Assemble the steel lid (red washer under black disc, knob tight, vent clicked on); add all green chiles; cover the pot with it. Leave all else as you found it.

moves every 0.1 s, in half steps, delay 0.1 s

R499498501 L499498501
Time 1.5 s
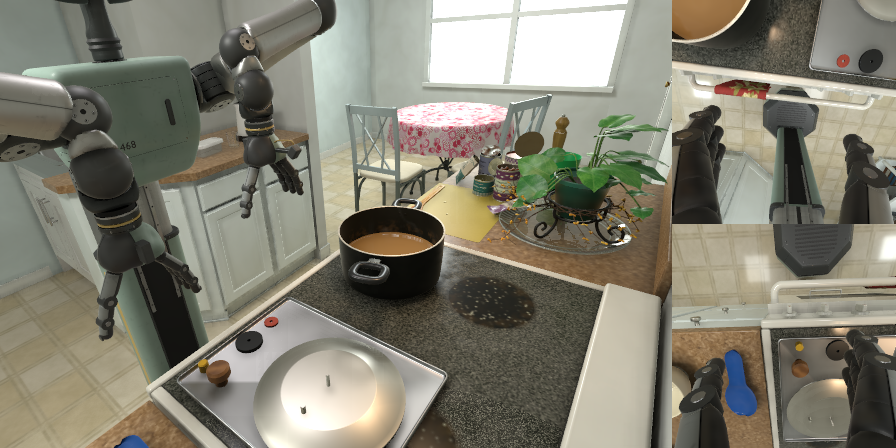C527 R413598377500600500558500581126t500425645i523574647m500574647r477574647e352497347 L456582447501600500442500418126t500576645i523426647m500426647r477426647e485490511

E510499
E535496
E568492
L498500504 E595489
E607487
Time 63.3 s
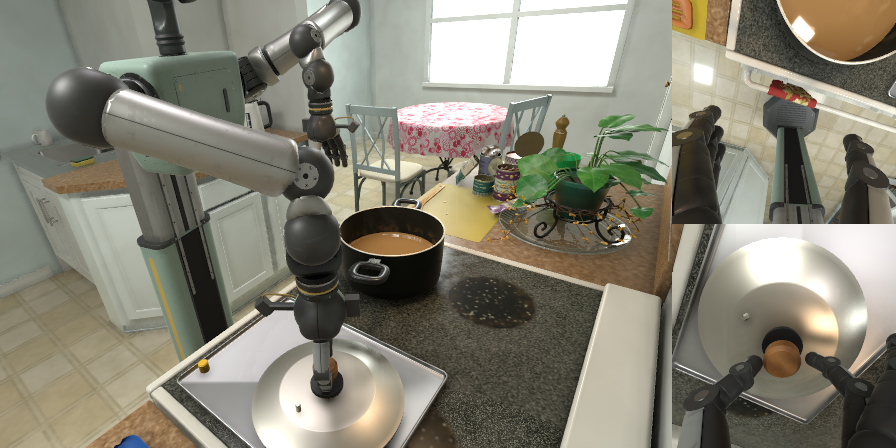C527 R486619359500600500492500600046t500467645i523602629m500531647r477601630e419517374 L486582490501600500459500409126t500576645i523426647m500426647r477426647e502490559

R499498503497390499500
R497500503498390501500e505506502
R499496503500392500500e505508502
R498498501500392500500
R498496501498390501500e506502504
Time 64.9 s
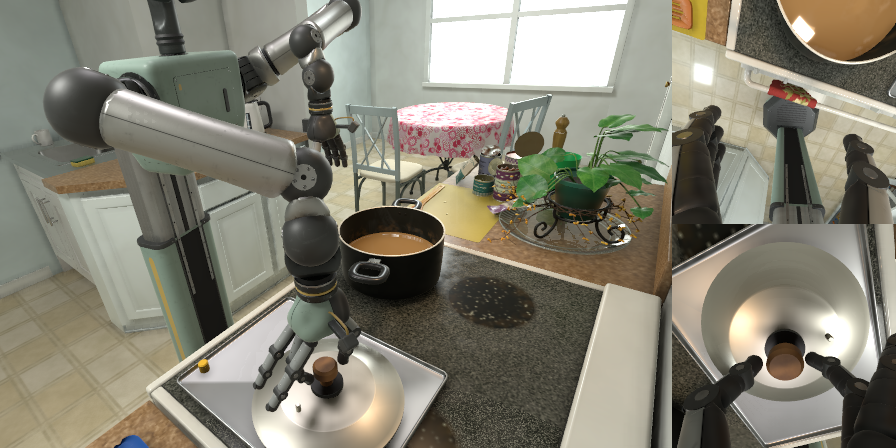C527 R486619358500600500417500444045t500468645i523602629m500530647r477602629e418517374 L486582490501600500459500409126t500576645i523426647m500426647r477426647e502490559

R495494502500504500500t500505500m500494500
R496496502500506500500t500505500m500494500
R498496501500506500500t500499500m500494500
R498498501500508500500t500506498m500491497r500499501
R497498503500528500500t500516495i500497502m500476491r500498502
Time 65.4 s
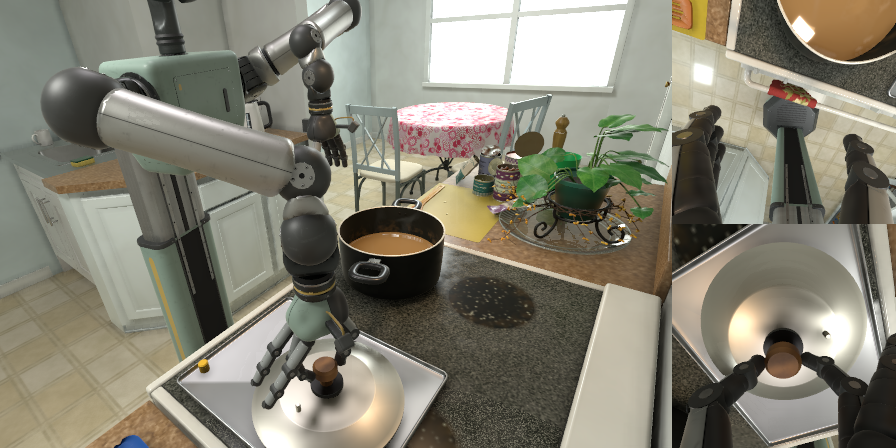C527 R486618358500600500414500448036t500471645i523602629m500525647r477602629e418517374 L486582490501600500459500409126t500576645i523426647m500426647r477426647e502490559

R497498503500552500500t500527490i500494505m500464482r500495504
R499498503500574500500t500528489i500494505m500462480r500494505
R499498503500590500500t500529489i500494505m500461480r500494505
R498496505500596500500t500528489i500494505r500494505
R498498505500600500500i500493505r500493505
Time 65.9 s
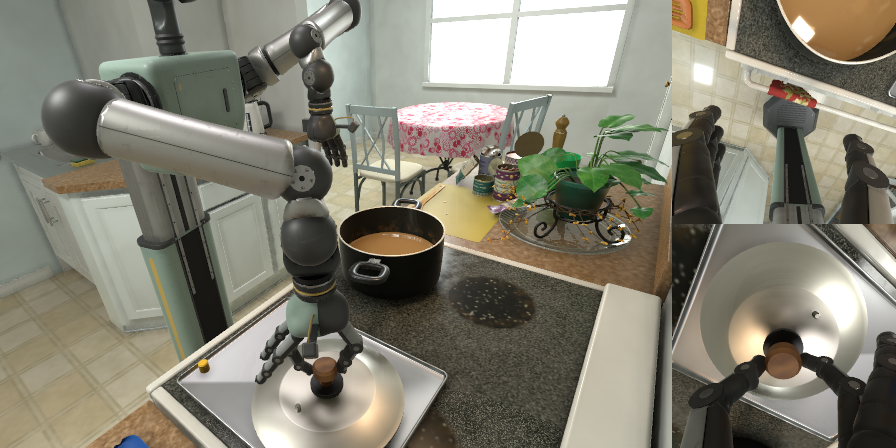C527 R486618358500600500400500508032t500473644i523595635m500523646r477596634e417520373 L486582490501600500459500409126t500576645i523426647m500426647r477426647e502490559

R499498503500598500500i500493505r500493504e505510502
R499496503500598500500i500496503r500493504e509500505
R499496503500598500500i500496502r500493504
R500498504502596499500i500499501r500493504e505504502
R497498503502584499500
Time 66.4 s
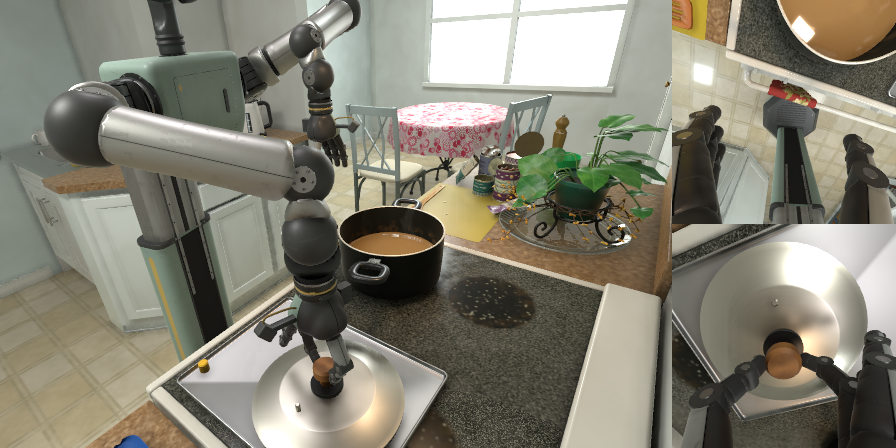C527 R486619358500600500447500585032t500473644i523587641m500523646r477586641e417523372 L486582490501600500459500409126t500576645i523426647m500426647r477426647e502490559

R497496503500562500500i500498501r500494503
R497496503498534501500i500499500r500495503
R499498503500512500500
Ri500498501
Ri500495502
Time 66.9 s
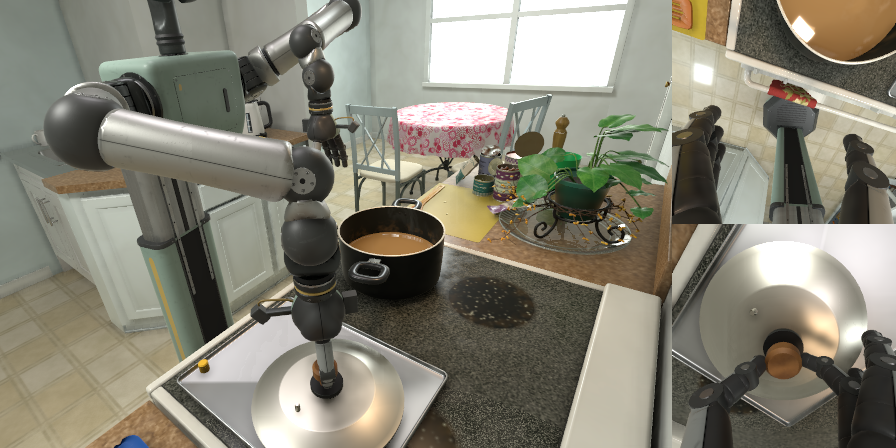C527 R486619358500600500483500599032t500473644i523586641m500523646r477579645e417524372 L486582490501600500459500409126t500576645i523426647m500426647r477426647e502490559

Rr500495501
Ri500496502r500497501
Ri500489504r500484506
Ri500484506r500483505
Ri500484506r500483505
